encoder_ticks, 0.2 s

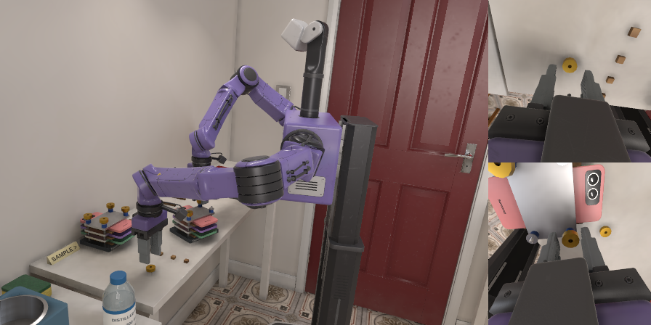R joints 131 -6 51 100 -29 -59 31, 395 63 105, 0 1 -100, 86 -52 0, 34. L joints 104 76 63 109 -65 -90 46, 455 369 53, 0 0 -100, -24 -97 0, 40. Torso joints 739. Base. Camera 123 1192 566, 11 -96 -27, -99 -13 6
3538,1985,2630,3186,1720,1374,2395,34,3230,2911,2760,3294,1310,1022,2567,40,739,0,0,2048

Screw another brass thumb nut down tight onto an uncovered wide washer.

3460,2043,2695,3188,1616,1294,2071,34,3231,2912,2761,3294,1311,1021,2567,40,739,0,0,2048
